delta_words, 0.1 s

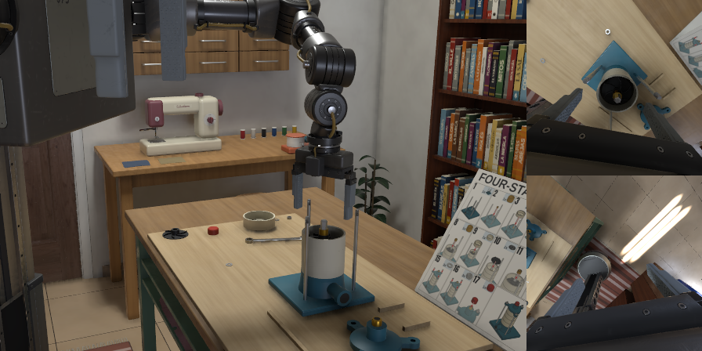R -94 43 477, 0 100 0, -22 0 -98, 110. L 123 375 1147, 0 100 0, 81 0 -59, 108. Base. Camera 579, 0 26 97, 100 0 0

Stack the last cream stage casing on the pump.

R away 1 tipaway 0 L left 12 up 11 away 38 tipaway 0 B500500500
